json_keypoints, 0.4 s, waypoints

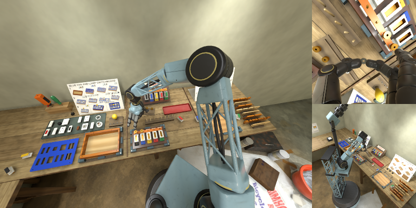R 286 624 102, -7 -7 -100, -99 -7 7, 10, tips 0 -19 158, 30 95 176, 0 15 160, -30 103 174. Base. Head 35 52. Camera 1 253 863, 50 35 -79, 58 -82 0
{"arm": {"points": [294.1, 632.2, 221.3, 300.9, 624.6, 100.8, 271.1, 622.6, 103.0], "thumb": [0.0, -18.6, 158.0], "index": [30.3, 94.8, 176.5], "middle": [0.0, 14.7, 160.0], "ring": [-30.3, 102.6, 173.6]}, "base": [0.0, 0.0, 0.000], "head": [0.616, 0.909]}

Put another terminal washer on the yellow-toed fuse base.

{"arm": {"points": [277.1, 548.2, 220.3, 271.6, 539.9, 100.3, 255.5, 528.5, 103.5], "thumb": [0.0, -15.3, 156.5], "index": [30.3, 95.5, 175.9], "middle": [0.0, 9.4, 157.6], "ring": [-30.3, 108.7, 169.5]}, "base": [0.1, 0.0, -0.001], "head": [0.613, 0.909]}
